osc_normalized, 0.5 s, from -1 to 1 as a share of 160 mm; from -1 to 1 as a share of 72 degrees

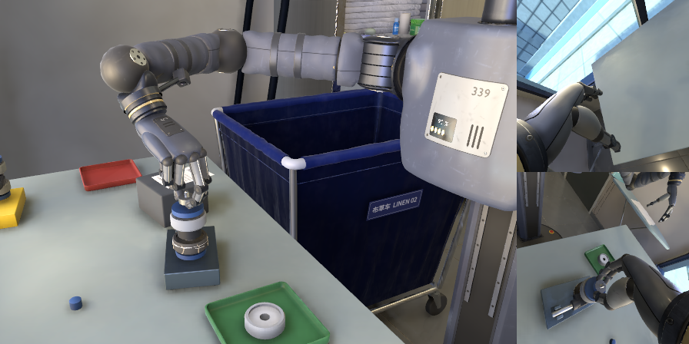R 525 -192 147, 1 0 -100, -35 94 0, 19, tips 16 29 124, 24 64 126, 7 63 125, -10 43 56, -22 42 51. L 466 362 230, 0 0 -100, -100 0 0, 96, tips 15 12 123, 21 -106 124, 4 -106 125, -13 -107 122, -28 -104 102. Base. Camera 764 430 465, -48 -79 -39, -85 52 -1

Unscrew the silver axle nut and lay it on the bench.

[0.003, -0.002, 0.002, 0.005, 0.002, 0.239, 0.91, 0.000, 0.000, 0.000, 0.000, 0.000, 0.000, 0.000, 0.000, 0.000, 0.000, 0.000, 0.000, 0.000, 0.000, 0.000, 0.000, 0.000, 0.000, 0.000, 0.000, 0.000, -1.00, 0.000, 0.000, 0.000, 0.000, 0.000, 0.000, 0.000, 0.000, 0.000, 0.000, 0.000, 0.000, 0.000, 0.000, 0.000, 0.000, 0.000, 0.000]
